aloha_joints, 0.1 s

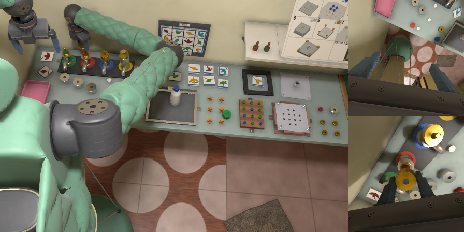R joints 61 31 -78 89 65 -86 -74, 806 -95 950, 0 0 -100, -76 -64 0, 42. L joints 164 -2 -140 135 -17 33 -126, 443 -37 1347, 0 0 -100, 0 -100 0, 110. Torso joints 897. Camera -303 -366 2200, 47 -10 -88, -11 -99 6
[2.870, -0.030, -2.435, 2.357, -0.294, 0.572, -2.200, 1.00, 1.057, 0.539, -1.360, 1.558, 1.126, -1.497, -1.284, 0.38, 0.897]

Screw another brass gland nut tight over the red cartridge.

[2.869, -0.030, -2.436, 2.356, -0.294, 0.572, -2.201, 1.00, 1.047, 0.532, -1.364, 1.542, 1.118, -1.484, -1.288, 0.29, 0.897]
